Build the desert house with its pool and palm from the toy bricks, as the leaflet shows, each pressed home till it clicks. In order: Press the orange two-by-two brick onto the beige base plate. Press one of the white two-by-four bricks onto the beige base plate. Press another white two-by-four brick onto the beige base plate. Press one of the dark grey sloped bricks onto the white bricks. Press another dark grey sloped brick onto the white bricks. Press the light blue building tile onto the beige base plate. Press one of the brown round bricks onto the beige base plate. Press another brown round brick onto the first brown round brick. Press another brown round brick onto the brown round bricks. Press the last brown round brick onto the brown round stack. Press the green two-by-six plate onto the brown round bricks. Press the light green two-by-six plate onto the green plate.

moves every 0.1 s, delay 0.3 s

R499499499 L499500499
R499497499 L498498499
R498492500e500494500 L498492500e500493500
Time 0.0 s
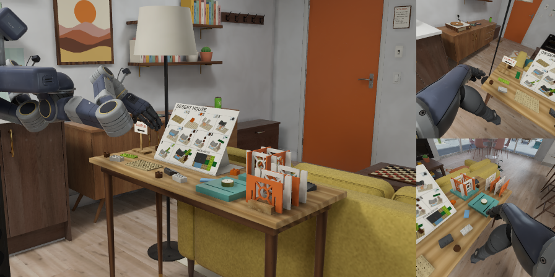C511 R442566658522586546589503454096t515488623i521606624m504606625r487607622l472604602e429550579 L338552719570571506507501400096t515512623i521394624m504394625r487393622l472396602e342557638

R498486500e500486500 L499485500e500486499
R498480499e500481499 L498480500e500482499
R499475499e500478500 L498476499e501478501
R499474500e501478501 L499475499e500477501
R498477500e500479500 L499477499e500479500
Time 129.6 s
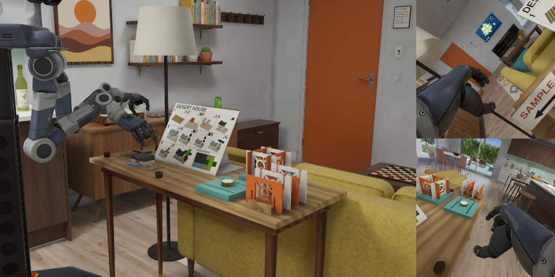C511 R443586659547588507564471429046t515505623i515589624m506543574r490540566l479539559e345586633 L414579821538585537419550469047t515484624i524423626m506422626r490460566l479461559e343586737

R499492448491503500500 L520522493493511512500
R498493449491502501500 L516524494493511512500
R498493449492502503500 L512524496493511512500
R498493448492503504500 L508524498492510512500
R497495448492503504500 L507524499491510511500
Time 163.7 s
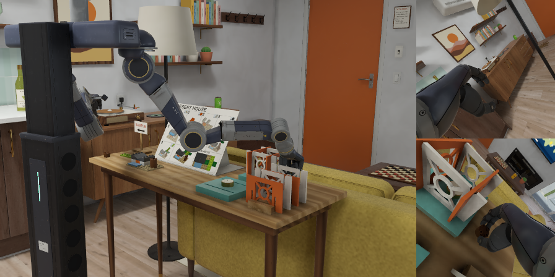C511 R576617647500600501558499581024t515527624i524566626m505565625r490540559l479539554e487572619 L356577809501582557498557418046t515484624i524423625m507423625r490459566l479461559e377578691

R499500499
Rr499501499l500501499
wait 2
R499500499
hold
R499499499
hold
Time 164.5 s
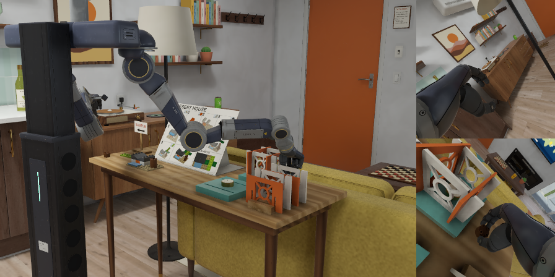C511 R576616647500600501558500581024t515527624i524566626m505565625r490542556l478541551e488572619 L356577809501582557498557418046t515484624i524423625m507423625r490459566l479461559e377578691

R499497499
R499491500
R499483500
R499474500
R499467500
R499461500
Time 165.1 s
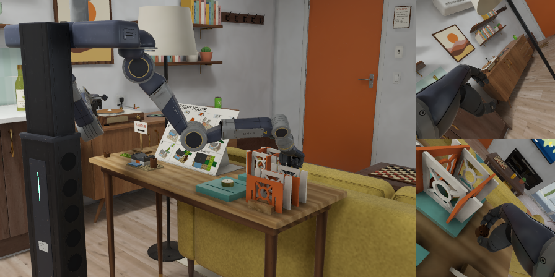C511 R576614646500600501558500581024t515527624i524566626m505565625r490542556l478541551e488572619 L356577809501582557498557418046t515484624i524423625m507423625r490459566l479461559e377578691

R497459500500500499500
R490463505501500496500
R481469512502500493500
R469480520504501489500
R459489527507501486500
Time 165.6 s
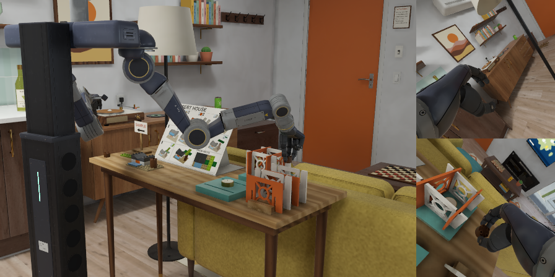C511 R576595647502600501558498581024t515527624i524566625m505565625r490542556l478541551e491569619 L356576809501582557498557418046t515484624i524423625m507423625r490459566l479461559e377578691

R454495529508501486500
R454497529509500486500
R454499528510500488500
R455501528511500490500
R456502528511500492500
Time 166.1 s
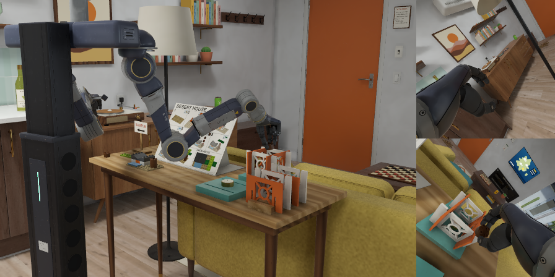C511 R557587660525596511557477579024t515527624i524566625m505565625r490542556l478541551e471581620 L356577809501582557498557418046t515484624i524423625m507423625r490459566l479461559e377578691

R455502527511500494500
R455502527511499496500
R456502527511499498500
R457502527510499500500
R457503527509498502500
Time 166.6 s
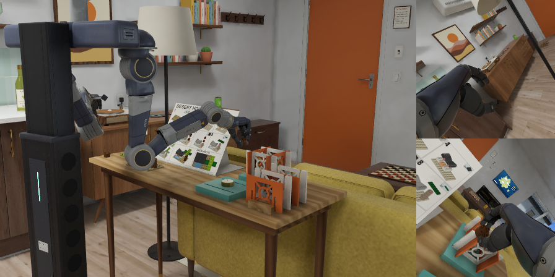C511 R533587676540587529551453572024t515527624i524566625m505565625r490542556l478541551e442587610 L356577809501582557498557418046t515484624i524423625m507423625r490459566l479461559e377578691

R457504526508498505500
R456504526506498506500
R456504526504498508500
R457504526502498509500
R457504525500498510500
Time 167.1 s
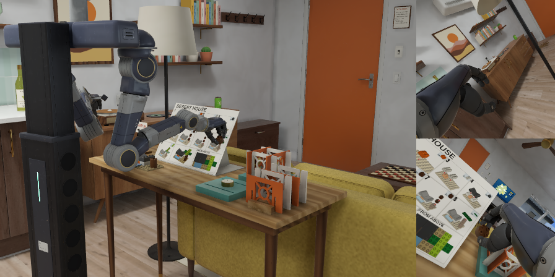C511 R509588692536582544551443564024t515527624i524566625m505565625r490542556l478541551e429585598 L356577809501582557498557418046t515484624i524423625m507423625r490459566l479461559e378578691

R456505525498499511500
R456506525495499511500
R456506524493499511500
R456507523491499510500
R455509522489500509500
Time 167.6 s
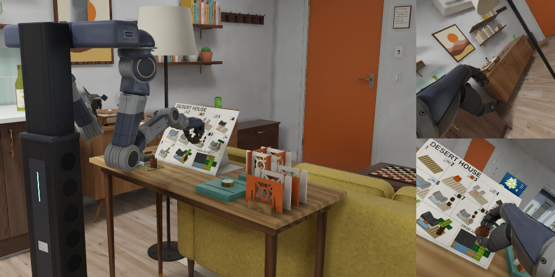C511 R484591707520587545559453566024t515527624i524566625m505565625r490542556l478541551e430585597 L356577809501582557498557418046t515484624i524423625m507423625r490459566l479461559e378578691

R454510520487500508500
R454512517486500507500e542495548
R453515513485501506500e533490551
R456518507484501504500
R463520500486500502500
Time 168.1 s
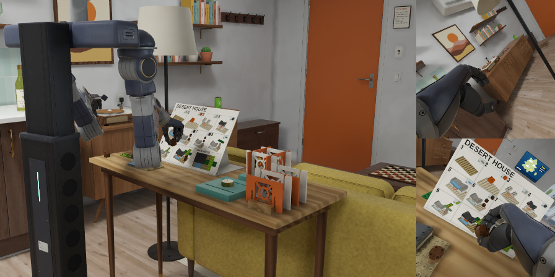C511 R459597718504596527565477573024t515527624i524566625m505565625r490542556l478541551e449587612 L356577809501582557498557418046t515484624i524423625m507423625r490459566l479461559e378578691

R474520494489500501500
R487517494494500501500
R496513496498500501500
R500507498
hold
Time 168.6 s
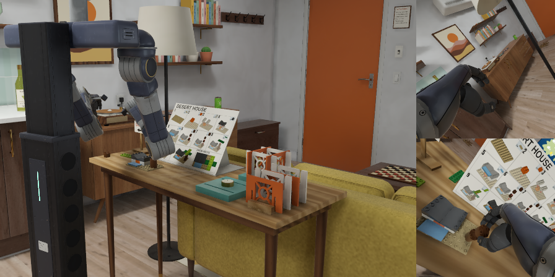C511 R439607719500600502566498575024t515527624i524566625m505565625r490542556l478541551e457583631 L355577809501582557498557418046t515484624i524423625m507423625r490459566l479461559e377578691

hold
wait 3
R501499499
R502499499
hold
hold
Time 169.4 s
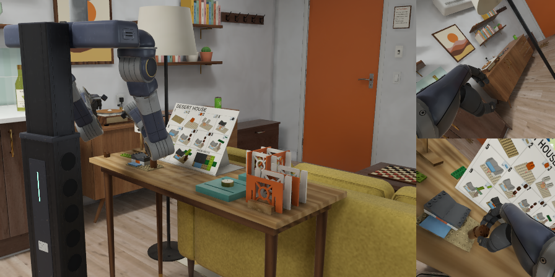C511 R439610719499600502566499575024t515527624i524566625m505565625r490542556l478541551e457583631 L356577809501582557498557418046t515484624i524423625m507423625r490459566l479461559e377578691

hold
R499502501500501500500
R499504502500502499500
R499504502500502499500
R499503500t501523492m501490496r500501499l500501500
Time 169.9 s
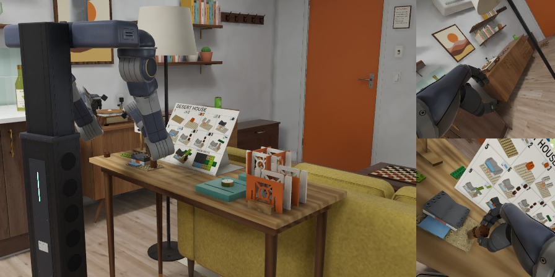C511 R440610719499600502566500575024t515527624i524566625m505565625r490542556l478541551e457583631 L356577809501582557498557418046t515484624i524423625m507423625r490459566l479461559e377578691

R500503499
R501504498
R500505499
R500507499
R500510498
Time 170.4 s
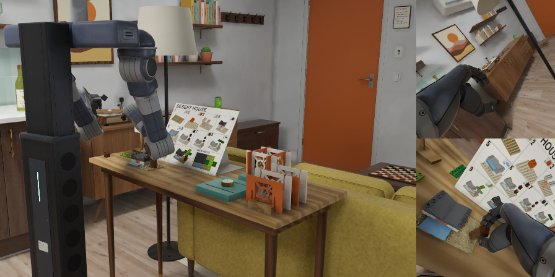C511 R439612720500600501568499573024t514527624i524566625m507566625r490543556l478542551e457583632 L356577809501582557498557418046t515484624i524423625m507423625r490459566l479461559e377578691

R500512498
R500510498
Rt503524493i499489497m499490496
R500506498
R500502498
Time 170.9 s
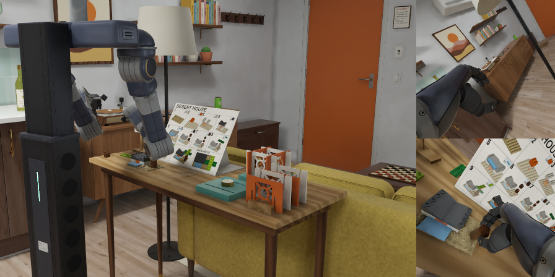C511 R439614720500600503568498573024t514526624i524565625m507565625r490543556l478542551e456583631 L355576808501582557498557418046t515484624i524423625m507423625r490459566l479461559e377578691

hold
R500502498
hold
hold
R500501498t502518495i498492497m500492497 L504500493498502502500
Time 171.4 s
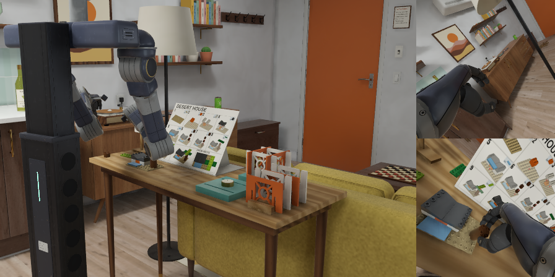C511 R439614720500600502568499573024t515526624i525565625m506565625r490543556l478542551e456583631 L356577809501582557498557418046t515484624i524423625m507423625r490459566l479461559e378578691

R500500498t500506499i499497499m500497499 L508502486496505503500
Rt500499500i500501500m500501500 L511506479494508505500
Rt500498500i500502500m500502500 L514510474494511506500
R499499498t500497500i500503500m500503500 L516517470494514507500
R499497499t500496500i500504500m500504500 L516523469493515507500
R500491499t500494500i500507500m500507500r500498504l501498503 L516527471493515506500
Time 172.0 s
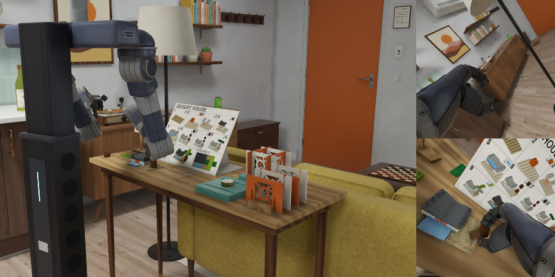C511 R440613720500600501568499573026t515525624i524566625m506566625r490543556l478542551e456583631 L358578804501585552490552415046t515484624i524423625m507423625r490459566l479461559e376580688

R501483499t500496500r500499504l501497504 L514529474493515506500
R500475499502500500500t500498500r500498507l500499504 L512530477492515506500
R501470498506500500500t500497500i499504500m500504500l500499502 L511530480490515505500
R504468497511500499500t500489500i499511500m500512500r500500504l500500502 L510528483488513504500
R507467495516501498500t500486500i500514500m500514500r500500502 L508526486487512504500
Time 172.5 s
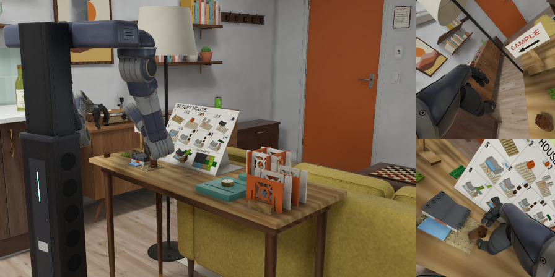C511 R439610720500600501568499573040t515519624i524574625m506573625r490541559l478540553e457583632 L367591788503591541461539417046t515484624i524423625m507423625r490459566l479461559e368585677

R512467493518501498500r500500502l501500502 L507524489486511504500
R517468492518501498500i500505500 L505522491486510504500
R525468491518501497500r500500502l500500502 L505519493487509503500
R531468489518501496500l500500502 L503515495489507502500
R537470488516501495500 L502510497492505501500e507494514
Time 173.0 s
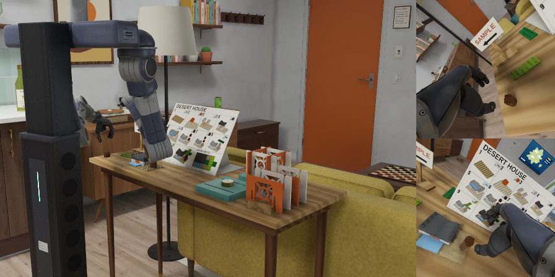C511 R442592719502597524568481571067t514506624i524588625m506588625r490541564l478540557e455585625 L372607779502598519438516423046t515484624i524423625m507423625r490459566l479461559e367584680

R541472487513502494500 L501506497495503500500
R544475486509502493500 L501503498
R545478485505502493500 L500501499499500500500
R547481485501503493500
R547483485497504493500
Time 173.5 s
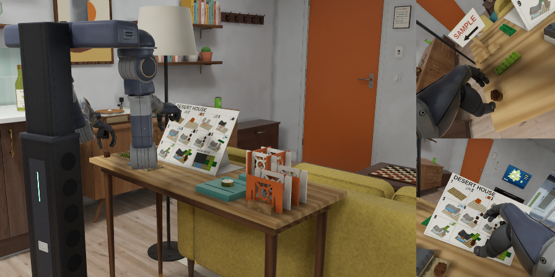C511 R461575715510585551567456560070t514504624i524590625m506589625r490541566l478539559e445587607 L374615776500600501429501430046t515484624i524423625m507423625r490459566l479461559e370581687

R547485485495504494500
R547486483493503494500
R547488481491503495500
R547489480490504496500e532497516
R547491479491503497500e532495512
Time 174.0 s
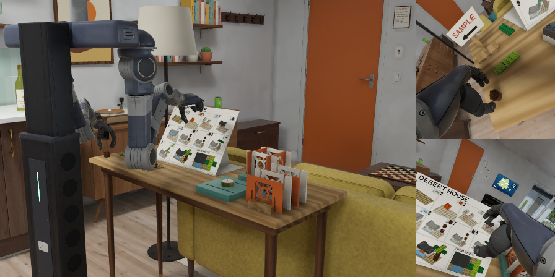C511 R486565707523583550564448557070t514504624i524590625m506589625r490541566l478539559e444587608 L374616776500600500429500430046t515484624i524423625m507423625r490459566l479461559e370581688

R546493477492502498500e527495508
R539495477494502499500e519496504
R531497478e513497500
R522497482499501500500e508498498
R513499487499501500500
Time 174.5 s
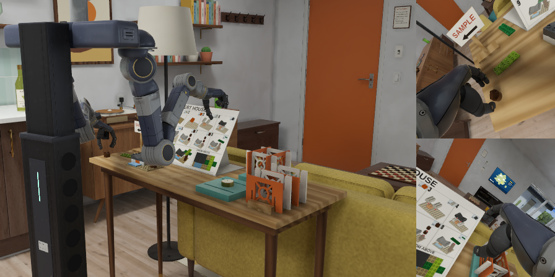C511 R513560696531589534564454562070t515504624i524590625m506589625r490541566l478539559e459585615 L374616776500600500429500430046t515484624i524423625m507423625r490459566l479461559e370581688

R506499493
hold
hold
hold
hold
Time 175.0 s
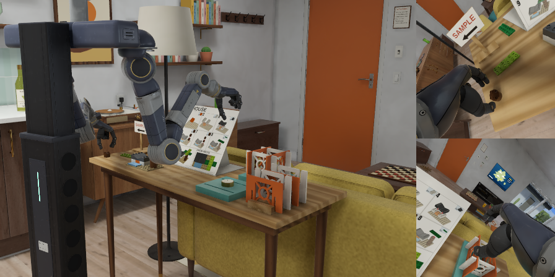C511 R524559688532590531565456562070t514504624i524590625m506589625r490541566l478539559e463584614 L374615776500600500429500430046t515484624i524423625m507423625r490459566l479461559e370581688

hold
R498500499 L500500499
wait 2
L500499499
hold
L500500499
L500507498
L500513498500499501500
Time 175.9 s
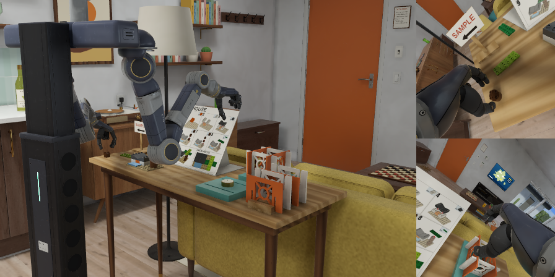C511 R523559688532590531565456562070t514504624i524590625m506589625r490541566l478539559e463584614 L374616776500600500429500430046t515484624i524423625m507423625r490459566l479461559e370581688

L499516499
L499516499t500497500i500503500m500503500
L499512499t500494500i500502500r500500499
L500507499t500497500i500503500r499500500
Lt500494499i500503500m500503499r500500499
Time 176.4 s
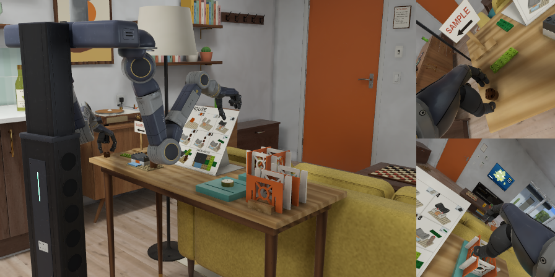C511 R523559688532590531565456562070t514504624i524590625m506589625r490541566l478539559e463584614 L374621775499600500430499429046t515484624i524423625m507423625r490459566l479461559e370582686

Lt500501500i500501500m500501500r500500501
Lt500498500i500503500m500504500
Lt500497500i500504500m500504500
L499500499t500496500i500504500m500505500
Lt500496500i500504500m500504500
Lt500497500i500504500m500504500
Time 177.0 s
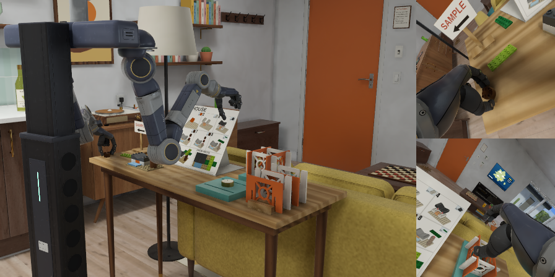C511 R524559688532590531565456562070t514504624i524590625m506589625r490541566l478539559e463584614 L374624775499600500430499429036t515479624i524427625m507427625r490460566l479461559e369582685

Lt500501500i500504500m500499500
Li500499500m500501500
Lt500491498i500503499m500504499r500500498l500500499
Lt501483496i499506498m499508497r500500497l500500497
Lt501487497i499506499m499506498
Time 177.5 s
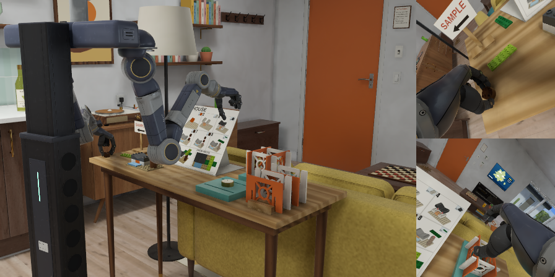C511 R523559688532590531565456562070t514504624i524590625m506589625r490541566l478539559e463584614 L374624775499600500430499429028t515475624i524433625m507432625r490460567l479461559e369583685

L500498499t501487497i499507499m500507498r500500497l501500497
L500492499t501486496i499507498m500508497r500500497
L500486499t501484496i499508498m500509497r500500497l501499498
L500481500r500500497l500500498
L500480500r500500497l500500498
